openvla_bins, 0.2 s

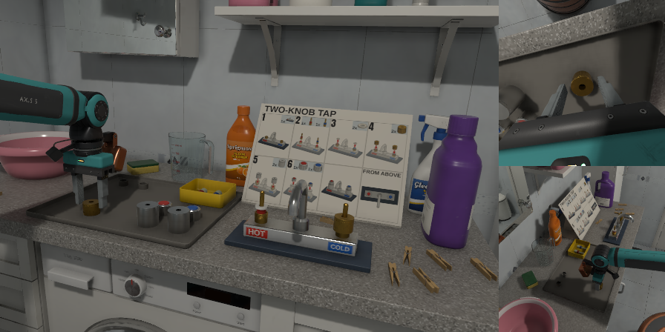R -388 87 942, -4 97 26, -95 -12 30, 58. Camera 381, 4 -96 -26

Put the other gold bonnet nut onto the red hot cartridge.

128 128 128 129 128 128 75
